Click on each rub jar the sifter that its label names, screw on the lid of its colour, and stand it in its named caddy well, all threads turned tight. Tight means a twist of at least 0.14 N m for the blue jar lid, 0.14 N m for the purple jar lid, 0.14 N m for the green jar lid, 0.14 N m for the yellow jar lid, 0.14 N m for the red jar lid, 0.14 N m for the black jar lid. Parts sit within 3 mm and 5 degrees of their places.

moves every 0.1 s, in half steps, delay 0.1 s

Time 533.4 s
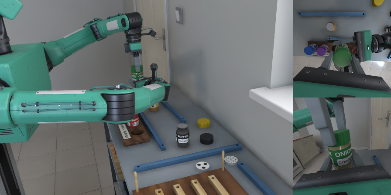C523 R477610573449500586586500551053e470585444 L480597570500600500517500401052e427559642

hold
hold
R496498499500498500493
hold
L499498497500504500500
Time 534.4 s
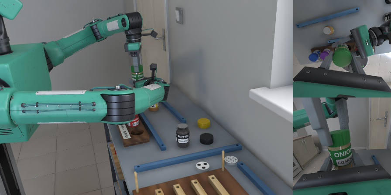C523 R477610573450500587587500550052e470585443 L480597570500600500485500401054e428561642

L497498498500570500500
L495498497500544500500
L497498498
hold
hold
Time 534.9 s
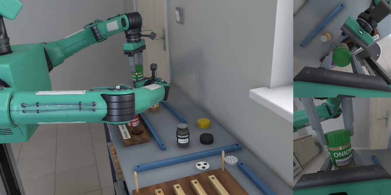C523 R477610573450500586586500550052e470586444 L480597570500600499450500413053e428562642

hold
hold
R493496495
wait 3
R495496497501494498532
hold
hold
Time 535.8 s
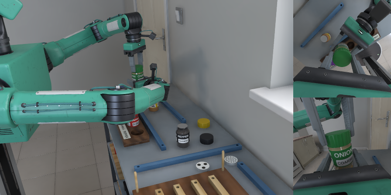C523 R477610573449500586586500551076e470585444 L480598570500600500448500415053e428562643

hold
R501498491
R508498481 L497496498500498500500
R519498462 L495496497500492500500
R533498438 L489496498500480500500
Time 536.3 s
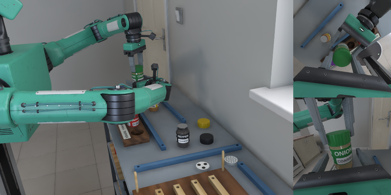C523 R478610571448500585585500552084e470585443 L480598570500600499448500414053e428562643

R539498412e501492442 L478496497500462500500
R539498394500502500500e499490424 L465496495500438500500
R525498383500504500500e493492405 L455496495501414498500e480490511
R504498379500506500500e486494390 L447496495501398498500e476488513
R481496380500508500500e478492380 L443504495500390500500e474490516
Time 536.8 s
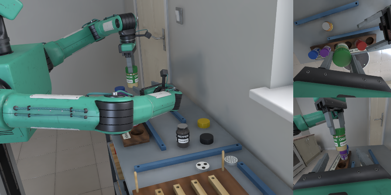C523 R486610546450500586586500550084e470583425 L472598569501600500499500400053e424561644

R460498385500510500500e468494378 L442518496497388501500
R443500393500510500500e458496378 L443542497498392499500
R428498400500510500500e450496383 L449572496500402500500
R426500410500510500500e446494392 L461594497499424502500
R430500422502510501500e445496406 L475598497499448502500
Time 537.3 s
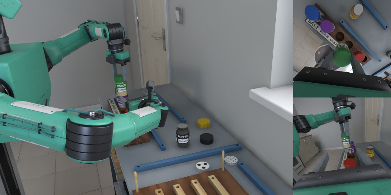C523 R473609518458500591591500542084e459581392 L458610568500600500580500440053e417561649

R442498443502506501500e456500433 L485584497500470500500
R458498462500504500500e467504456 L492560497
R478500480e483504479 L497534501
R491500492e494500491 L497512501
R496498499 L498500499
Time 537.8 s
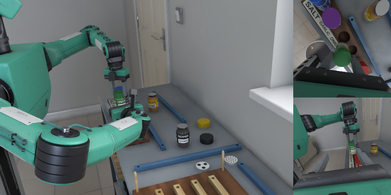C523 R462610507463500593593500537084e449581375 L456627568500600500590500456053e416568651

hold
hold
hold
R498500499
R500502500
hold
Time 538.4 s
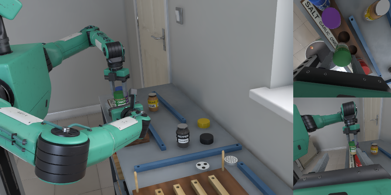C523 R462610507463500593593500537084e449581375 L456627568500600500590500456053e416568651

hold
hold
L504500512
L512506528
L520512541
L523516545
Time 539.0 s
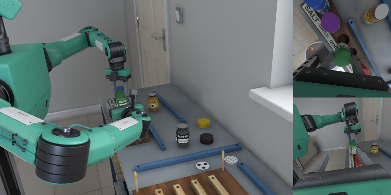C523 R462610507463500593593500537084e449581375 L458628572500600500590500456053e414569652

L514514532
L504508515
L501506503
L498508499
L498512499
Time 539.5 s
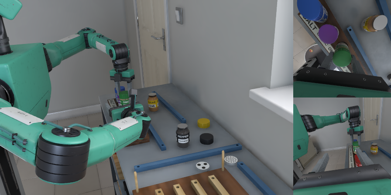C523 R462610507463500593593500537084e449581375 L461632578500600500590500456053e410571654

L497512498
hold
L498500499
hold
hold
L498508499
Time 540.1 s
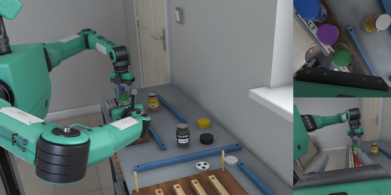C523 R463610507463500593593500537084e449581375 L461634578500600500590500456053e410572654

L498518499
L498518499
L498510499500500500511
hold
hold
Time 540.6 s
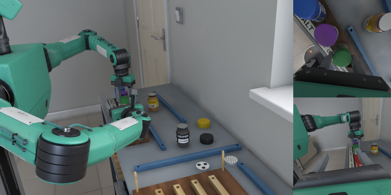C523 R463610507463500593593500537084e449581375 L461638578500600500590500456064e410574654

hold
L498496499
L498486499
L498470499
L497448498
L496432499
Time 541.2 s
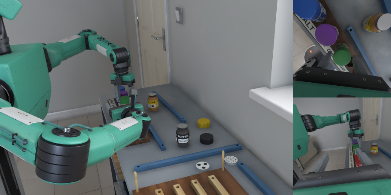C523 R463610507463500593593500537084e449581375 L461635578500600500590500456064e410573654

L498438499
L498458499
L498480499
hold
hold
